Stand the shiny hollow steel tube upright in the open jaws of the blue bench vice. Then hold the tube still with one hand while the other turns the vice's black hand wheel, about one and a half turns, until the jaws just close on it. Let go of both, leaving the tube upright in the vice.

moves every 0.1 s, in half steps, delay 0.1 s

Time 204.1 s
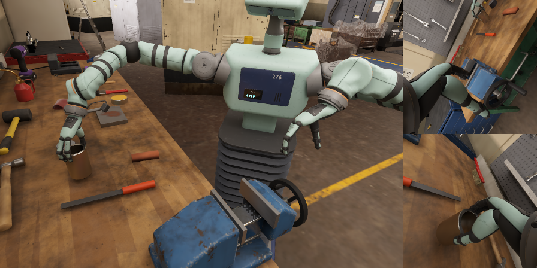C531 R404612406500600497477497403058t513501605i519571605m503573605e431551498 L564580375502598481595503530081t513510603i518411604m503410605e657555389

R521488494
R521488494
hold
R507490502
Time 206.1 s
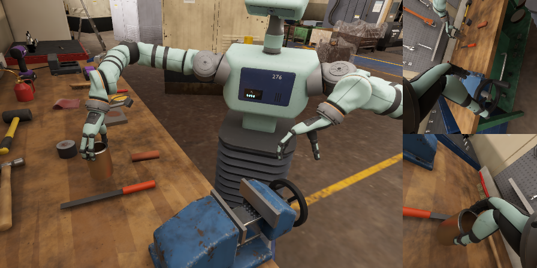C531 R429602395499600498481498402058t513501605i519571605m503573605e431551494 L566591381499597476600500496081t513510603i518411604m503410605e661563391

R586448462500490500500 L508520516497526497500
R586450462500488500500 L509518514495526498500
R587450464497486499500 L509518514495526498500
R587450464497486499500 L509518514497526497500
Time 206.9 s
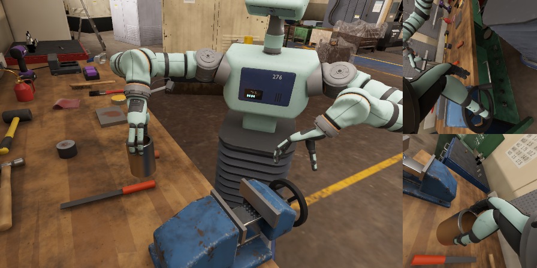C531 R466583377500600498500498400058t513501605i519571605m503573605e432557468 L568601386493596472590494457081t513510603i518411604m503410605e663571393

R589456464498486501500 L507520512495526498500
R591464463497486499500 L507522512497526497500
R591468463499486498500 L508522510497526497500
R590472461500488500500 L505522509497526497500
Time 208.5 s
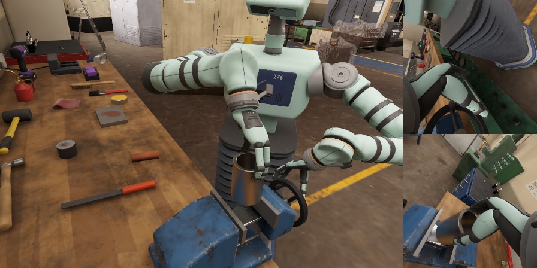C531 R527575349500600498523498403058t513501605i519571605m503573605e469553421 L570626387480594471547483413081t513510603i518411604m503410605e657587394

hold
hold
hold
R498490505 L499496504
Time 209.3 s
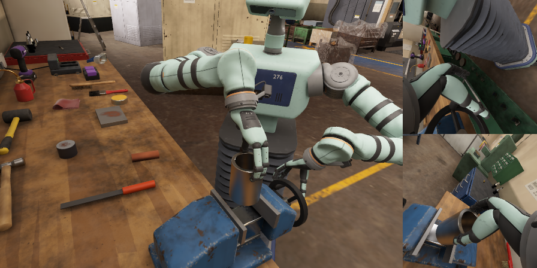C531 R526576349500600498523498403058t513501605i519571606m504573606e468554421 L570625388480594471547483414081t513510603i518411604m503410605e657587394

hold
R504504505497500503500 L495500498t500497501i500503501m500504500
R506520504495500508500 L489506493t500491501i500509501m500509500
R504532505496498508500t504543492i497471494m501482496 L485508493t500488501i500511501m500512500
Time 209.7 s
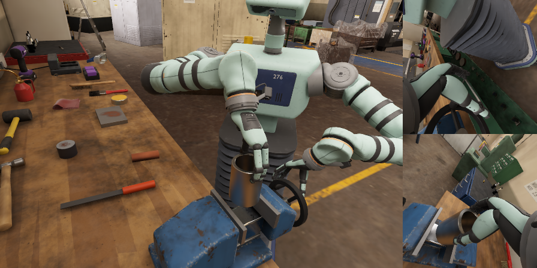C531 R527578349498600496523497403058t513501605i519571606m504573606e468554421 L569626387481594471547483414081t513509604i518413605m503413605e656587394

R501534504497498503500 L484508491t500488500i500512500m500512500
R499532503 L483508489t500489500i500510500m500512500
R497530503 L484508491t500489500i500511500m500512500
R499520504 L484508491t500498500i500500499m500501500
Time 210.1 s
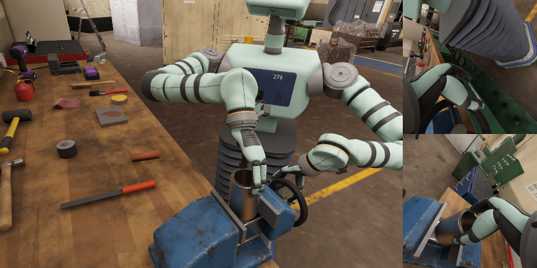C531 R527587348496600494524496403058t515501605i518571606m504572606e468559421 L565628384480594471547483414053t513494605i518428606m503428605e653589393

R499510504 L484506491t500488499i500506500m500503500
R499506504 L487506492t500499500i500502500m500503500
R499504504 L490504495t500496500i500505500m500505500
R499498504t500543492 L493500498t500493499i500505499m500503499
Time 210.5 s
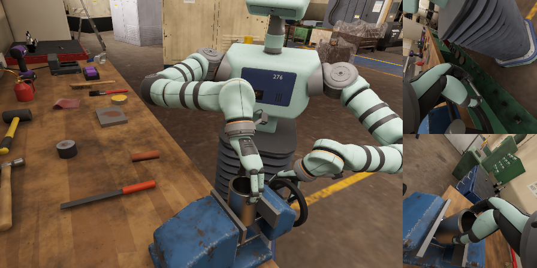C531 R527592348496600494524495403058t516501605i518571606m504572606e467563422 L562631381481594471547483414041t513486605i518433605m504433605e649591392

Lt502477494i500515497m500507498
Lt500497500i500502500m500502500
R499494503 Lt499507501i500496501m500500501
Li500506501m500507501
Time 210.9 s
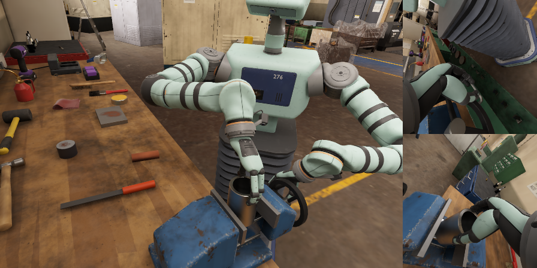C531 R527592349496600494524496403058t515501605i518571606m504572606e467563422 L562631381480594471547483414023t513475603i518441604m504438605e648591391

Lt500507501i500520493m500515498
Li500520493m500519491
Li499519491m501518490
Li498516488m501517488
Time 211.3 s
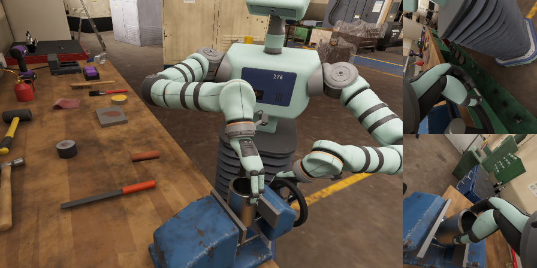C531 R527592348496600495524496403058t515501605i518571606m504572606e467563422 L562631381480594471547483414016t513485605i518458599m504455600e648591391

Rt500543492i499472494 Li499512490m500515487
Li499507492m500513486
Li499504493m500511485
Li499504493m500506488
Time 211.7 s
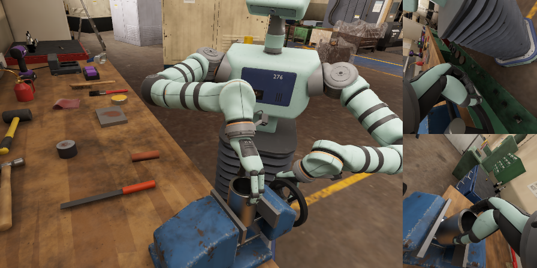C531 R527592348496600495524496403058t514501605i519571606m504573606e467563422 L562631381480594471547483414000t513485605i516473587m504473583e648591391

Li499503492m500502490
Li500502493m500500493
Li500501494m500499494
Li501499495m500498494
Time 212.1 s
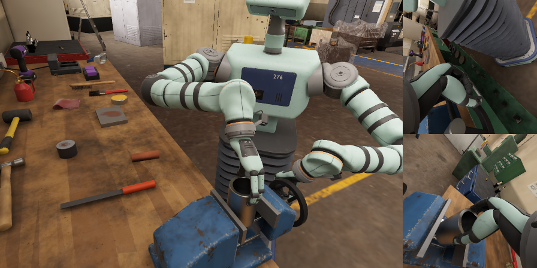C531 R527592348496600495524496403058t514501605i519571606m504573606e467563422 L562631381480594471547483414000t513485605i515476578m504477570e648591391

L501498502i501498496m500498494
L501506502i501497497m500497495
L501514502499502498500i501497496m500497495
L501528497i500498495m500497495
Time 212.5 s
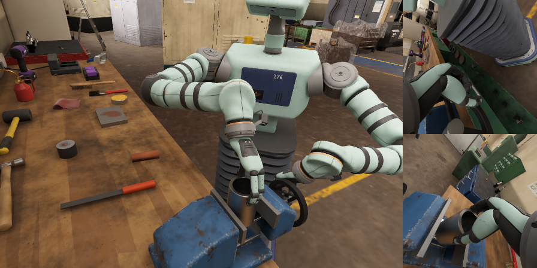C531 R527592348496600494524496403058t513501605i519571606m504573606e467563422 L562632381481594471547483414000t513485605i516474572m504474563e648591392

L505540490i500499493m500496495
L513546478i500499493m500496495
R501494502 L519548463i500499494m500496496
L525540453i500498494m500497497
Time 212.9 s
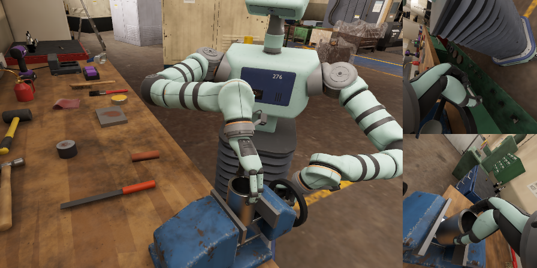C531 R526592349496600494524495403058t513501605i519571606m504573606e467563422 L563641378481594470547482413002t513485605i517472564m504469556e648595393

L530524447i500497495
L533508443i500497495m501498499
L532492442i500497495m501498499
L531474444i500497495m501498499
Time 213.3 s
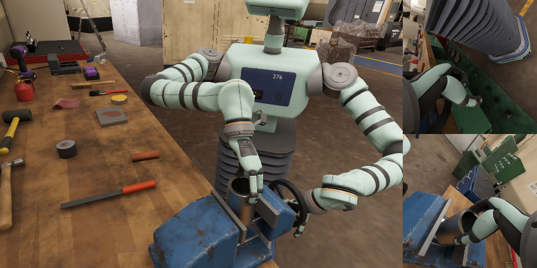C531 R526592349496600494524496403058t513501605i519571606m504573606e467563422 L569646366481594471547482413005t513485605i517468557m505466554e648596394

L527458452i500497495m500498499
L522446462i500497495m500499499
L516436473i501497495m499500500
L507428489m499501501
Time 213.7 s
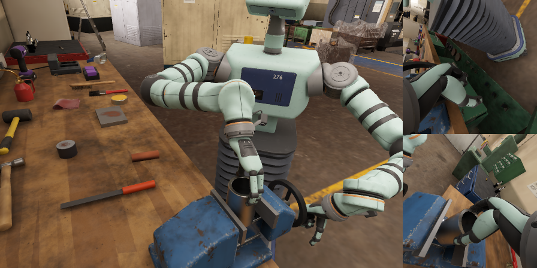C531 R526592348496600495524496403058t512501605i519571606m504573606e467563422 L574637356481594470547482414008t513485605i517465552m505465553e649591391

L499426503m498502501
L492428518i501498499m499501501
L484432531i501497502
Rt504543492 L476444545i501497504m501498500
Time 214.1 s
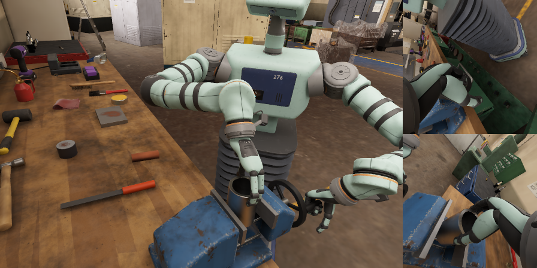C531 R527592348496600495524496403058t512501605i519571606m504573606e467563422 L574623356481593470547481414006t513485605i518465551m503468554e650583389

L471458555i500496505m502497499
L467474563m503496498
L464492566i499496502m502496498
L465508562i499498499
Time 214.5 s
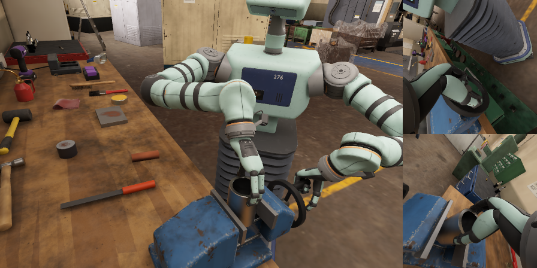C531 R527592348496600495524496403058t513501605i519571606m504573606e467563422 L568616367481594471547482413009t513485605i518463556m506465553e650579388

R499494504 L468522558i498500496m499499500
L472536553i499501493m498501501
L475550543i500501492m497502502e484548510
L484558531i502501493m496502503
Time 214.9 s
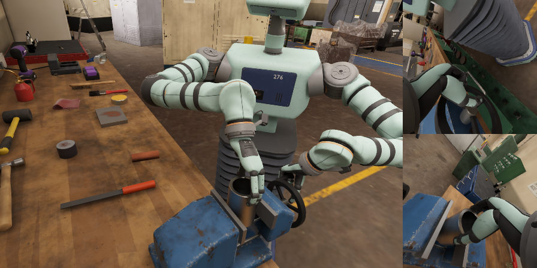C531 R527592348496600495524496403058t513501605i519571606m504573606e467563422 L562623377481594471547483413007t513485605i516465552m505466553e648583388

L491562516i504499497
L500564500i504497504m500499502
L507566485i502495506m503497500
L518560468m504495498
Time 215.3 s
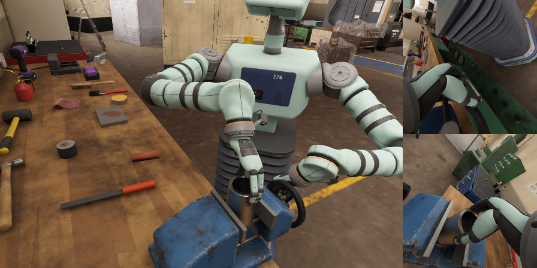C531 R527592349496600494524496403058t513501605i519571606m504573606e467563422 L560636379481594471547482413005t513485605i520467550m502468556e646593391

L525550457i498494505m504495497
R501494502 L528536449
L533520443i498502499m499502500
L534502441i497506496m496505501
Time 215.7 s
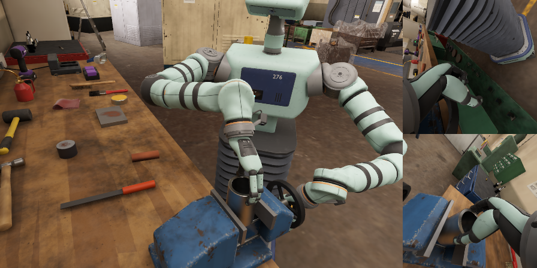C531 R526592349496600494524496403058t513501605i519571606m504573606e467563422 L565645370481594471547482413010t513485605i518461556m507464553e646597393

L532484442m495506501
L528466449i498504494m495504500
L525454457i500501494m497501498
L519448470i502498496m501497497
